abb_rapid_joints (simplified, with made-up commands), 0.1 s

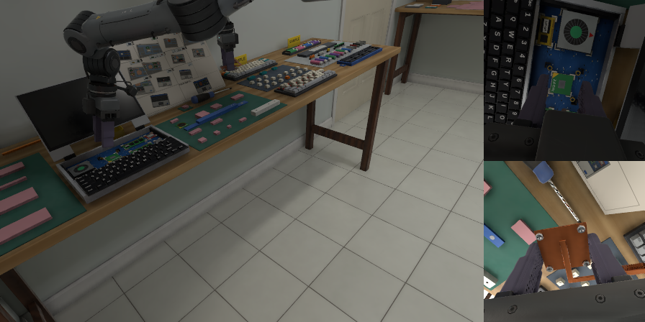R joints 92 36 -114 128 -70 -12 -20, 330 -155 109, 0 0 -100, 32 -95 0, 59. L joints 65 30 -67 53 -75 -39 149, 646 334 69, 21 22 -95, 72 -69 0, 41. Torso joints 455. Base. Camera 212 1043 446, 7 -83 -55, -100 -3 -8
T_ROB_R: MoveAbsJ [92.4,35.9,-114.3,127.6,-70.4,-12.3,-19.5], v10, fine, tool0;
T_ROB_R: g_MoveTo 59.0;
T_ROB_L: MoveAbsJ [65.0,29.8,-66.6,53.3,-74.7,-39.1,149.0], v10, fine, tool0;
T_ROB_L: g_MoveTo 41.0;
Set_torso [454.6];
Set_base [0.0,0.0,0.0];

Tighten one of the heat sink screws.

T_ROB_R: MoveAbsJ [92.4,35.7,-114.3,127.5,-70.5,-12.3,-19.4], v10, fine, tool0;
T_ROB_R: g_MoveTo 53.2;
T_ROB_L: MoveAbsJ [65.0,29.8,-66.7,53.2,-74.7,-39.1,149.0], v10, fine, tool0;
Set_base [0.0,0.0,0.3];
